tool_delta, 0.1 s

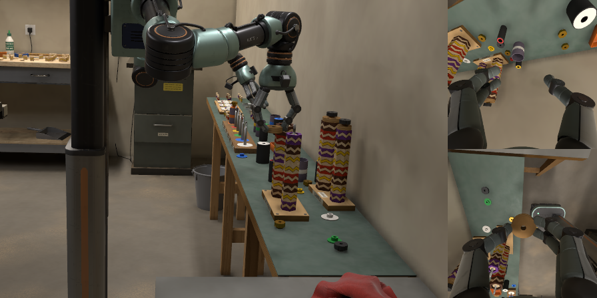R 136 285 1407, 0 100 0, -98 0 -19, 32, tips 0 -25 145, 12 25 146, -12 24 146. L 152 344 2049, 55 82 -16, 26 1 96, 73, tips 0 45 145, 12 -44 147, -12 -45 146. Base. Camera 594, 1 24 97, 100 -5 0

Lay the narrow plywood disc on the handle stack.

R499500500500500500485t500510497i500491498m500492498 L500500500500500500501t500501500i500500500m500499500 B520552538
